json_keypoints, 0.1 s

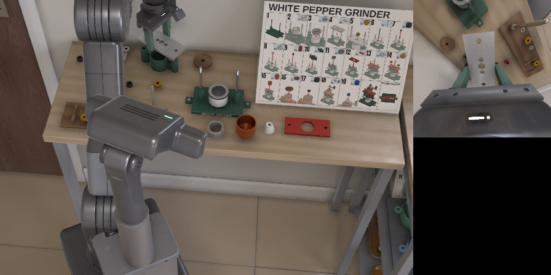R 533 -297 186, 0 0 -100, -46 89 0, 58. Base. Camera -630 86 1372, 54 -25 -80, -41 -91 1
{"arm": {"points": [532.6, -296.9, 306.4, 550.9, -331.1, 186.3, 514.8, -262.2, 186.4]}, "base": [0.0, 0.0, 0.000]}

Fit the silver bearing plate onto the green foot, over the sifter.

{"arm": {"points": [497.2, -329.8, 306.3, 517.3, -356.9, 186.2, 476.8, -302.6, 186.3]}}
